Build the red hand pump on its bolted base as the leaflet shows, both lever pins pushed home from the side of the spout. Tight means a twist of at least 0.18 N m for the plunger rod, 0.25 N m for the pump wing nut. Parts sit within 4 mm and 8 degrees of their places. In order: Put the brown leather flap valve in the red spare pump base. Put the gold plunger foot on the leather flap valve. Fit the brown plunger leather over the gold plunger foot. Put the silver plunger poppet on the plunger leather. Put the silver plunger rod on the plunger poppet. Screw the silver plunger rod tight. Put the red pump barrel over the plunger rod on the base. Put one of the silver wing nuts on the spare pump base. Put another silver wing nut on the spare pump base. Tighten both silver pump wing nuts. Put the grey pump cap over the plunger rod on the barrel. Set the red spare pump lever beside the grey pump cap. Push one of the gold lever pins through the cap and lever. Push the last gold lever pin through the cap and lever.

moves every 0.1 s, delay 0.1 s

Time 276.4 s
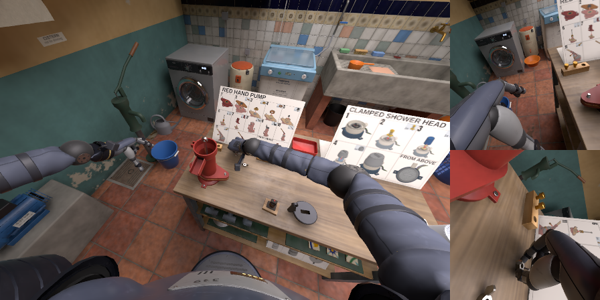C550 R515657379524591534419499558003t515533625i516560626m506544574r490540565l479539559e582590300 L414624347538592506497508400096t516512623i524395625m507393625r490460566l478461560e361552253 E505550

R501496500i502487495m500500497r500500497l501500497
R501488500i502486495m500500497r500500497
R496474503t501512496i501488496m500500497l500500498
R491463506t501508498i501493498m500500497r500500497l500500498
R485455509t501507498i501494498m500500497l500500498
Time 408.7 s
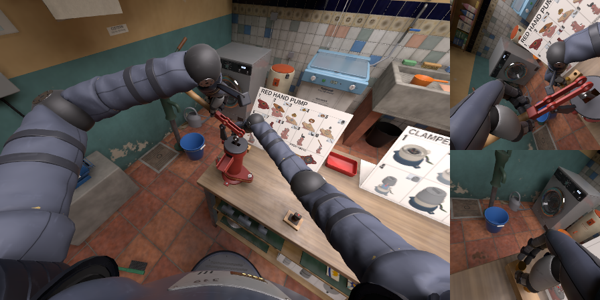C550 R512646394483599496478500598014t515531625i524560626m507560626r490541566l478539559e558598299 L489576359472595516451500413012t515467624i524440625m506440625r490457556l478459551e413548317 E505550

Rt500500499m500499500
Rt500507498i499497499m499497498r500500499
Rt501513495i498495497m499494496r500500497l501501498 Lt502477492
Rt502516495i498495497m499493496
R500500500t502512497i499495498m500495498r500500497l501501497
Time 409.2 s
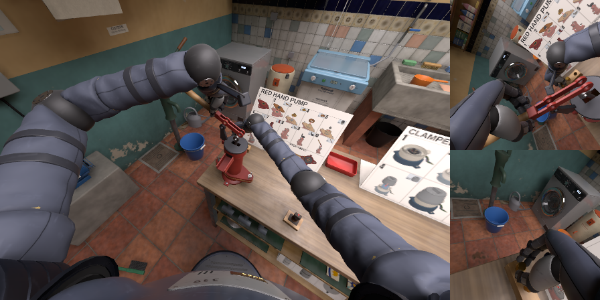C550 R512646394483599496478500598011t515532624i524557626m506558625r490541565l478539559e558598299 L489576359472595516451500413012t515467624i524440625m506440625r490457556l478459551e413548317 E505550

Rt501510497r500500497
R500499499l500500498
R500497499i499494498r500500497l500500498
R500494500
R500488500r500501497l500501498
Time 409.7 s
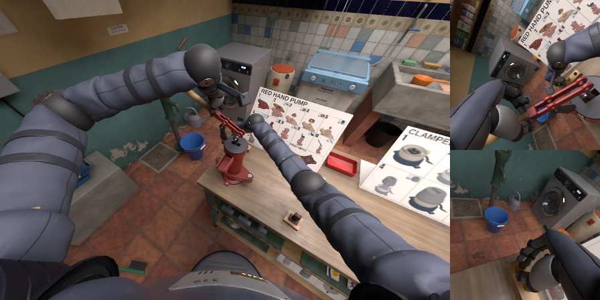C550 R512645394483599496478500598010t515533624i524558626m506558626r490540561l479540555e558598299 L489576359472595516451500413012t515467624i524440625m506440625r490457556l478459551e413548317 E505550

R500485500
R500490499r500501497l500501498
R500496499
hold
Rr500501499l500501499
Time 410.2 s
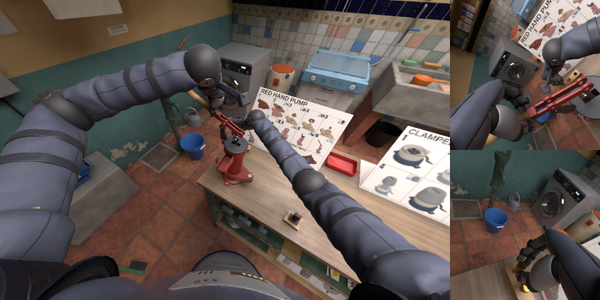C550 R512641394484599496478500598010t515533624i524558626m506558626r490542557l478541552e559597300 L489576359472595516451500413012t515467624i524440625m506440625r490457556l478459551e413548317 E505550

R500498500
R500492500 L500500500
R501485499 L500501500500500501500
R504475497501500499500 L499502500
R511468494502499497500 L499502500
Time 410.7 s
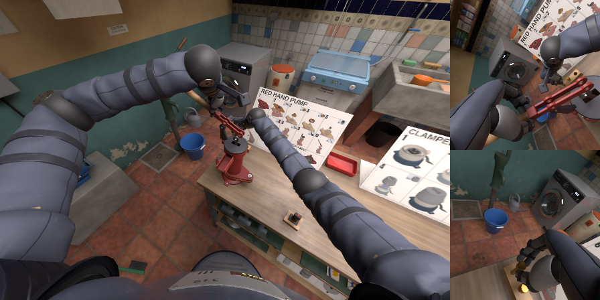C550 R512638394483599496478500598010t515533624i524558626m506558626r490542556l478542551e560597300 L489577359471594516451500413012t515467624i524440625m506440625r490457556l478459551e413548317 E505550

R524469486504497494500t500511497m500494497r499501499 L499502500500500501500
R536474477506495491500t500512497i498493498m500493497e541507487 L500502500
R544478473507494489500t500514496i498492497m500492496e547507482 L500502500
R546478472508494488500t501515495e546504481 L500502500
R544479472508494488500 L499503500
